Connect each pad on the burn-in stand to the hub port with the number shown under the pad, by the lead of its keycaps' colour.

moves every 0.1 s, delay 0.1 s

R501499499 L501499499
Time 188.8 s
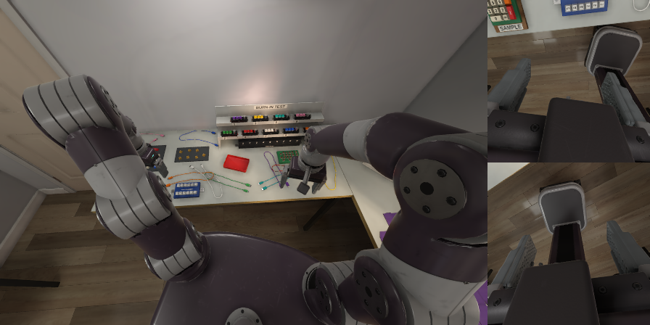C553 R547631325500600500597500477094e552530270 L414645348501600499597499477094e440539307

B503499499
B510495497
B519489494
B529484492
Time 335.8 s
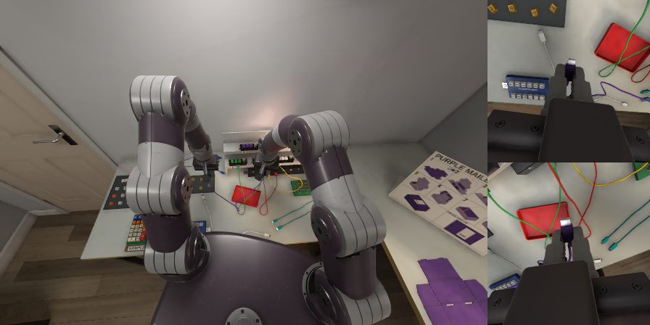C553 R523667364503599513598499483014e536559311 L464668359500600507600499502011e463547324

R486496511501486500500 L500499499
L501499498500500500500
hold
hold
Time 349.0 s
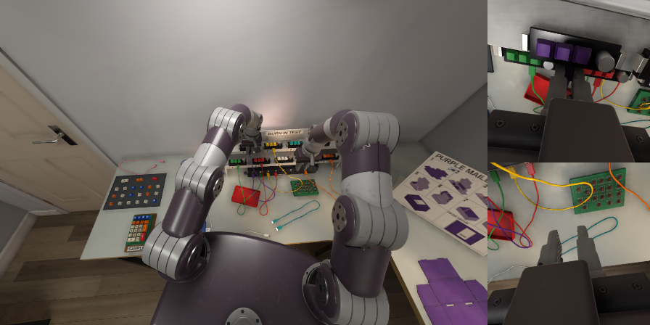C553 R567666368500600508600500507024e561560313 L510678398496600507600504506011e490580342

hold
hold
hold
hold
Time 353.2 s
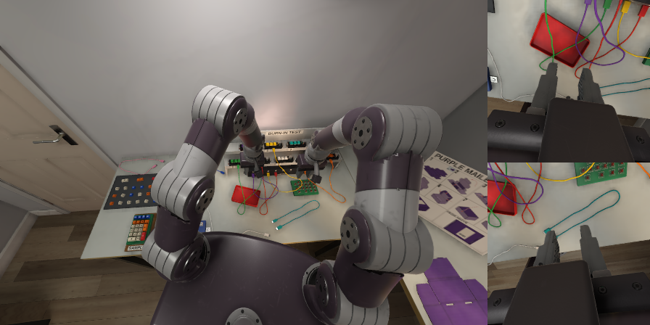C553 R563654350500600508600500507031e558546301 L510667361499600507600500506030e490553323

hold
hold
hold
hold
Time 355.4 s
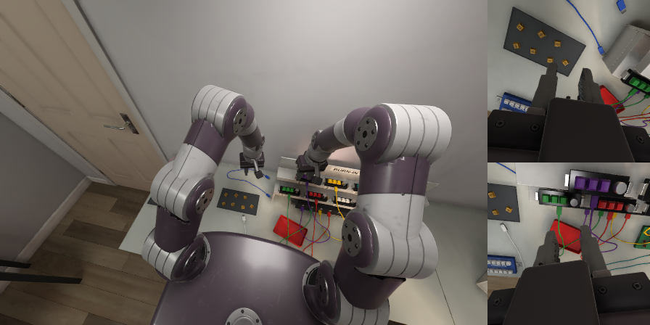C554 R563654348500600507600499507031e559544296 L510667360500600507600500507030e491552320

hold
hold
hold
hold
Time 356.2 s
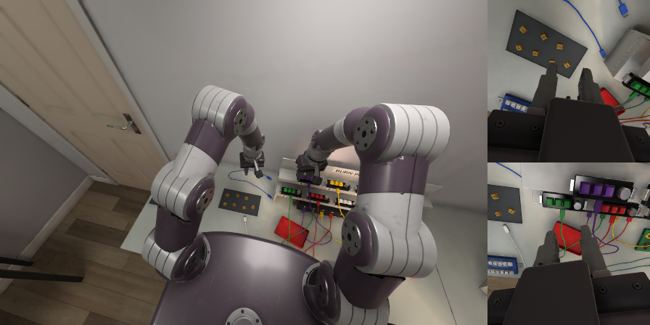C553 R562654349500600507600500507031e558544298 L510667361499600507600500507030e490553322

hold
R501501497500509500491 L504503505500509501493
R502504495500519500500 L510508510501519502500
R504506492500528500500 L515512515502528503500
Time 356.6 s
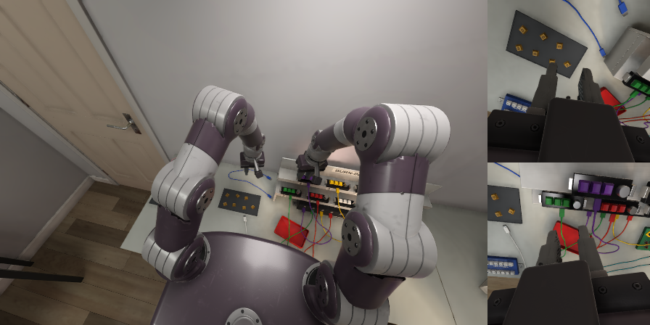C553 R563654348500600508600500502022e558544298 L510668362499600507600501502025e490553323

R506507489499534500500 L519514519502534503500
R506508488499538500500 L521515521503537503500
R506508489500539500500 L521515521504538503500
R505508489500539501500 L521516521504538502500
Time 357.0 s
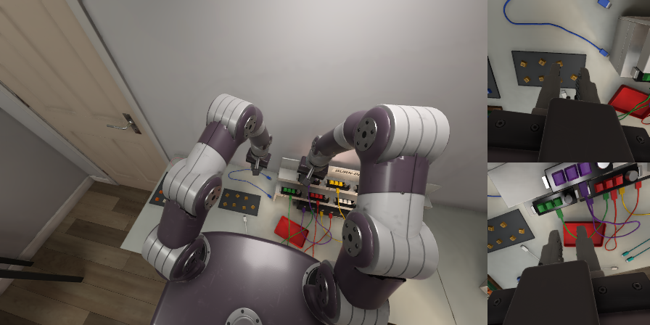C553 R565657345503600506590500456022e558545299 L518674369498599510590506456023e495561328

R505507489500539501500 L521517520504539502500
R505507489500538500500 L519519518505538501500
R506508488500539500500 L517522516505538500500
R505508488500539501500 L514525513505538500500
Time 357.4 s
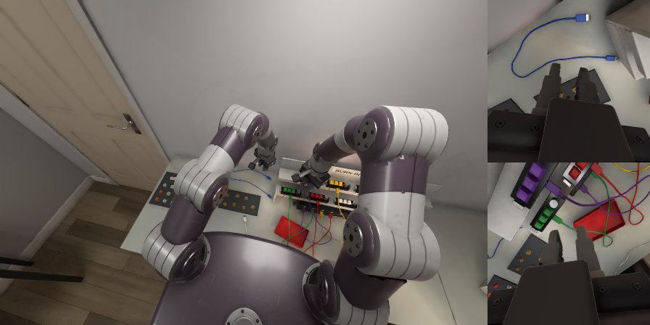C553 R567661340505600504552501414022e559546299 L527682378503599515552511415023e500572332

R505508489500539501500 L513528512505538500500
R505508489499539501500 L512529511505538499500
R505508489500538501500 L511528510505536498500
R504508489500538500500 L510523508504531498500
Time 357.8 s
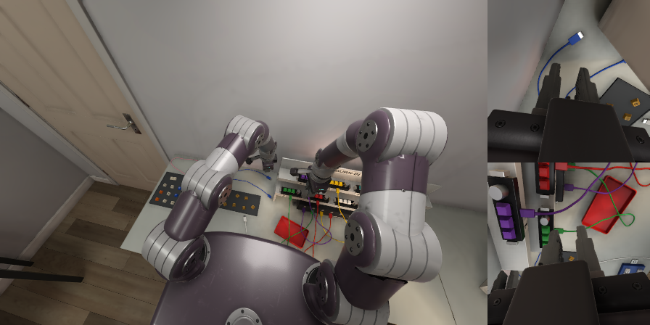C553 R570665336504600501496501400022e561548300 L533694383512598516499516401023e502583337

R504507489500539500500 L507517505503524498500
R505507489500538500500 L503509503502513498500
R505507489500537501500
R504506491501531500500 L500499499
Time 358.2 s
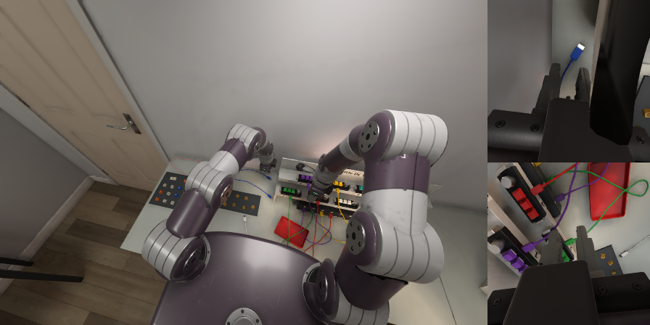C553 R572669332503600499443501418022e563550300 L536702386520597514466520408023e501592339

R503504493501523500500
R501502496500513500500 L500499499500500500500
R499500498500505500500
hold
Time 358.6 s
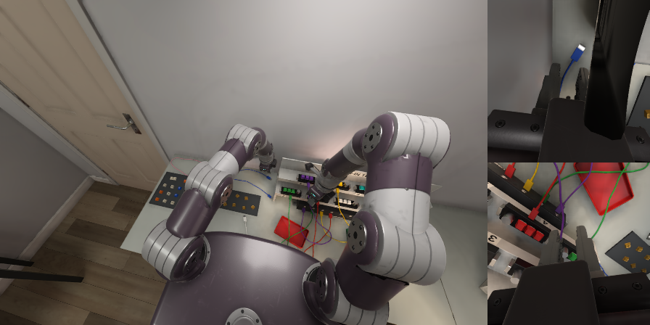C553 R574671329502600498418501443022e565551301 L536702386520597514466521408023e501593340

hold
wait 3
L499499500
hold
hold
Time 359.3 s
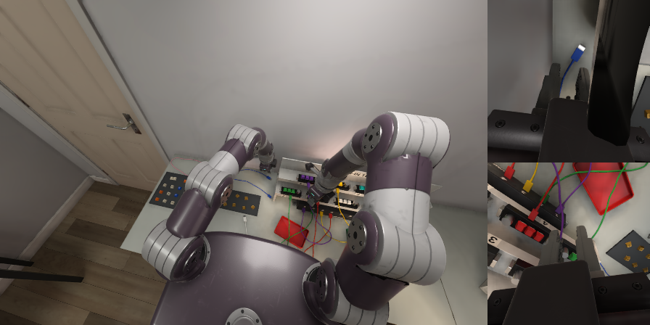C553 R573671329502600498417501444022e565551301 L536702386520597514466521408023e501593339

hold
L501514499497500501503
L502530499494500502500
L501538499494500502500
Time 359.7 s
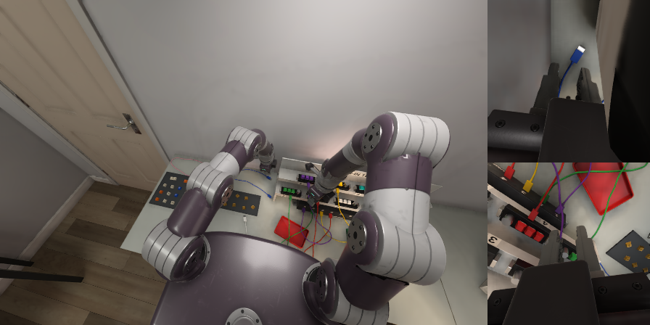C553 R573671329502600498417501443022e565551301 L537706386519597511465518408026e501595340

L501535499496500501500
L500526499
L499517499
L499509499
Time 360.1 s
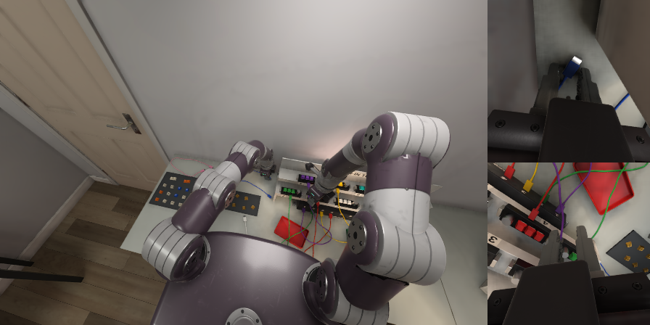C553 R573671329502600498418501443022e565551300 L537719386517598506465512407026e502612341

L499506499
L500504499500500500474
hold
R500500501
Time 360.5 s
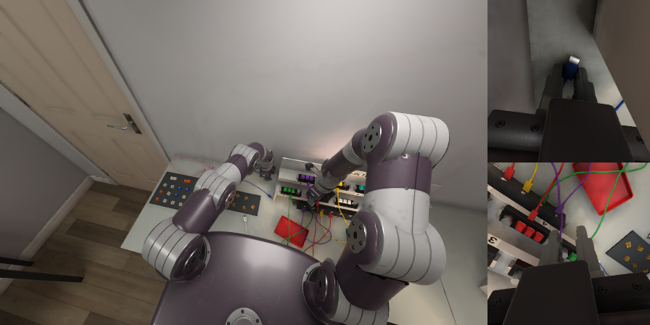C553 R574671329502600499418501443022e565551302 L538721387517598506465512407013e502615342

hold
hold
hold
L494501500500499500500
L489498498498498501500
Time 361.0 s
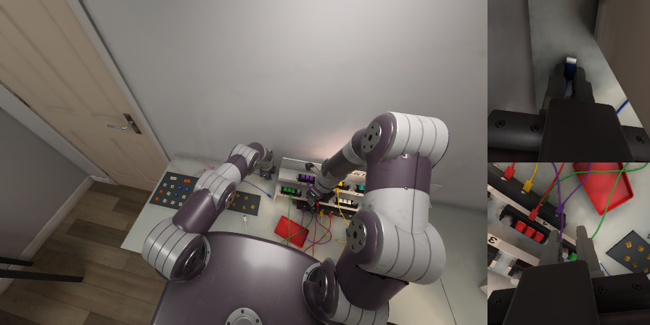C553 R574671329502600498418501443022e565551302 L537721387517598506465511407013e502615342

L483497497496497502500
L480497496495497502500
L479498496496497502500
L480499496496497502500
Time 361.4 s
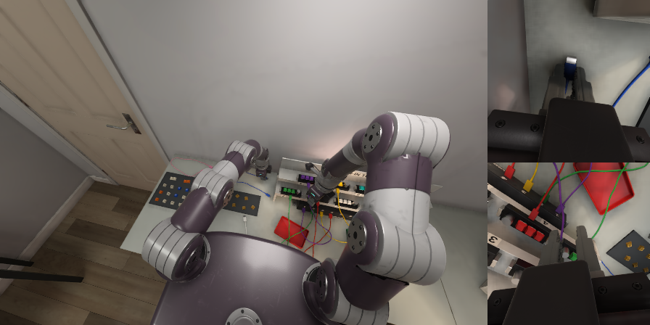C553 R573671329502600498418501443022e565551300 L530720385515599501469506405013e499613342

L483500497496497501500
L487500498497497501500
L492500498
L497499499500500500510
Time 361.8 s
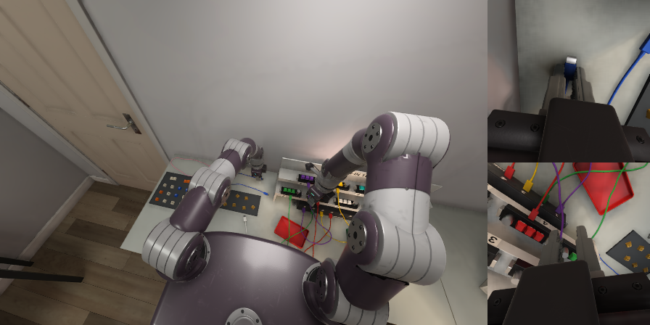C553 R573671329502600498418501443022e565551301 L524720384513599497473500404013e495612344

L499499499500500500507
hold
hold
hold
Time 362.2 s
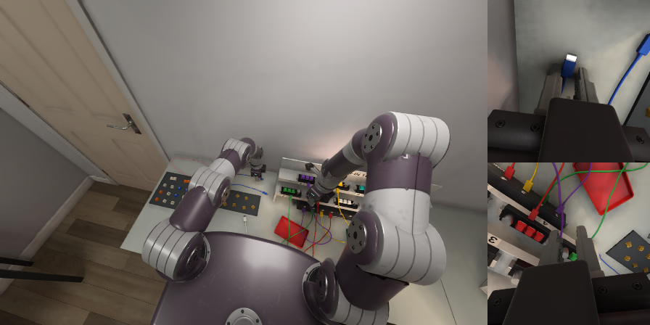C553 R573671329502600498417501443022e565551301 L524720384513599497473500404020e495612344

hold
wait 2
L500502499
L500504499500500500479
L499503498
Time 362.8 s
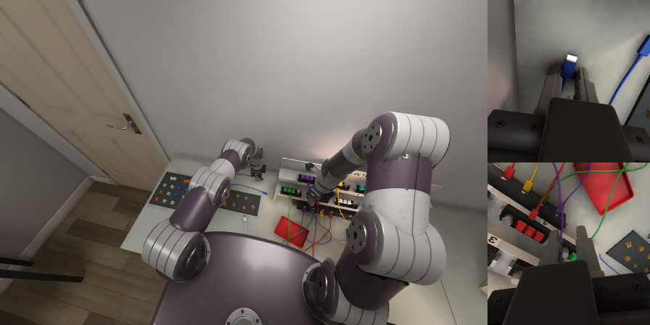C553 R573671329502600498418501443022e565551301 L524721384513599496473500404017e495613344

hold
hold
hold
hold
L499490499
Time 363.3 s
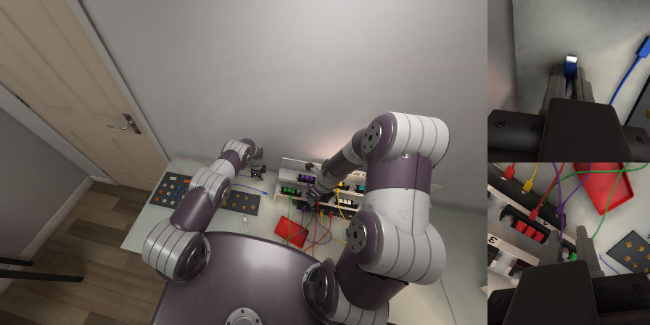C553 R573671329502600498418501443022e565551301 L524721385513599496473500404013e495613344

R498500500 L499478499
R489501503500498500500 L495467499500502500500
R478504507499495499500 L487464497500504501500
R467507512499492499500 L475463497500507502500
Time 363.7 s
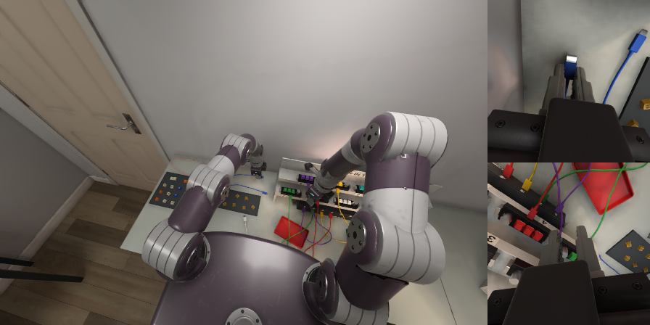C553 R572672329502600498418500443022e564551301 L523714384513599497472501404013e495605344

R459509515499491499500 L463467497500510502500
R454509517499491499500 L455471496500512503500
R453510518499490499500 L450472495500514503500
R453510518499490499500 L449472495500515503500
